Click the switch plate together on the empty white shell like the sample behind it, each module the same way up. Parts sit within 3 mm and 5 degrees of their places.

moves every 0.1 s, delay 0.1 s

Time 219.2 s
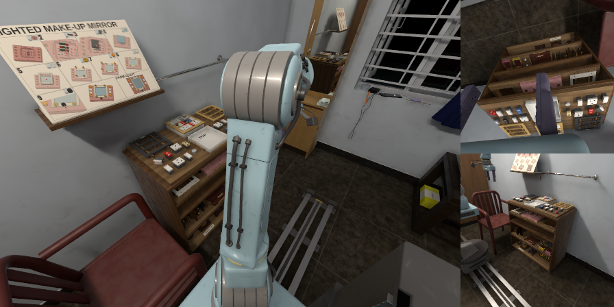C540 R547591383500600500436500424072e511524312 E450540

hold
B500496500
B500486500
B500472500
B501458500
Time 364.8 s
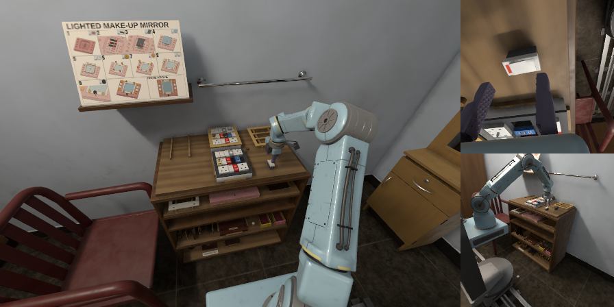C540 R552646408500600501520501402053e567555338 E489540

R500500500
hold
R500502500
R500508499499500500500
R500515498
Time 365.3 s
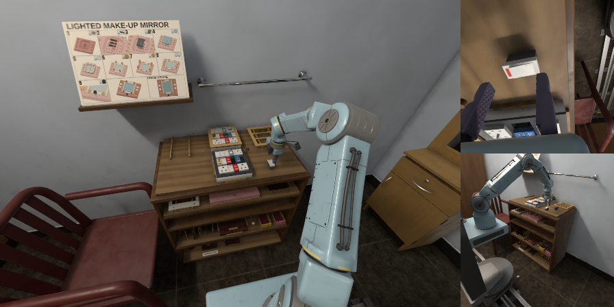C540 R553647408500600501520501402053e567556339 E489540

R500517499
R499514499
R499508500
R500502501
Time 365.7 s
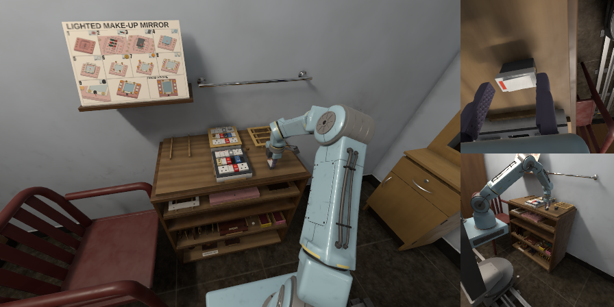C540 R552653407500600500520500402053e567558340 E489540

hold
hold
R500500500500500500482
hold
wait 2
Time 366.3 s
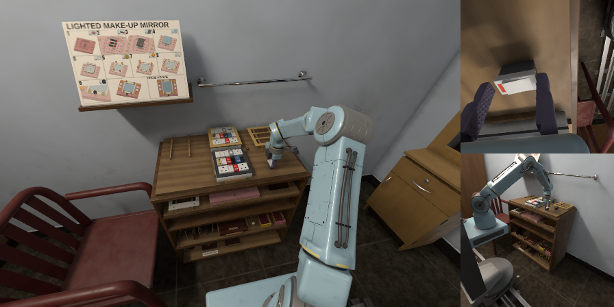C540 R552654408500600500520500402053e567558341 E489540

hold
hold
hold
hold
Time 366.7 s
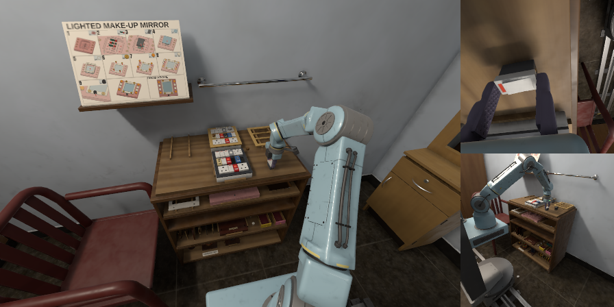C540 R552654408500600500520500402044e567558341 E489540

hold
hold
R497494500
R491488501
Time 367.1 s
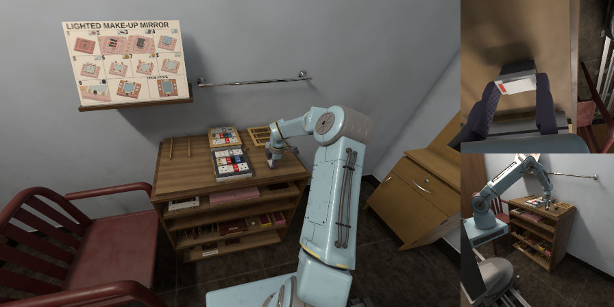C540 R551652408500600500520500402044e567558340 E489540

R476482503
R462480505
R453478505
R451478506
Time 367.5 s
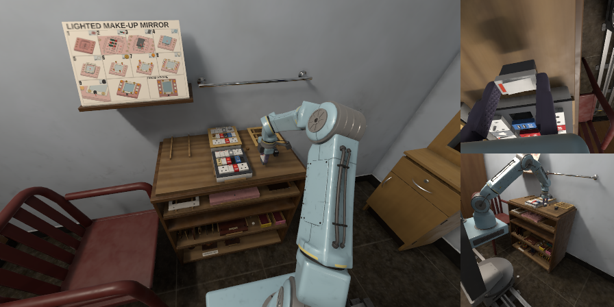C540 R537644409500600500520500402044e558555340 E489540

R451481506
R454486505
R468495504
R481502503
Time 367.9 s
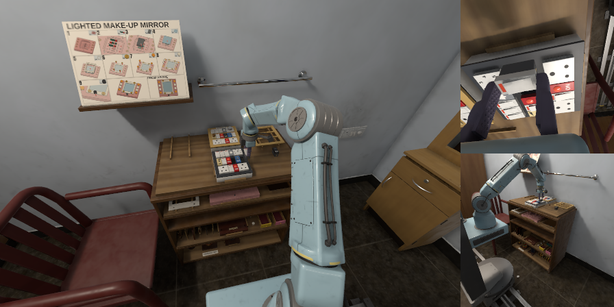C540 R518638412500600500520500402044e548555342 E489540

R492504501
R497501500
R500500500
hold
R500502500
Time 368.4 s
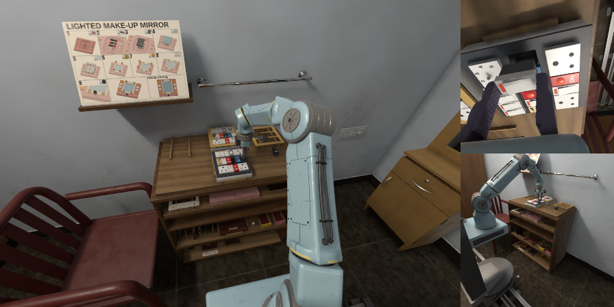C540 R517639412500600500520500402044e546556343 E489540

R500508500
R500515499500499501500
R500519499
R500518500
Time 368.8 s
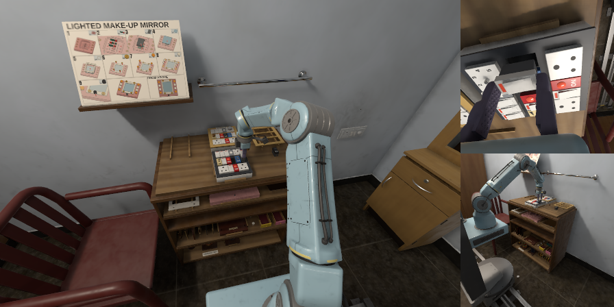C540 R517643412499600500521500402044e547558345 E489540

R500510500
hold
R500500500
hold
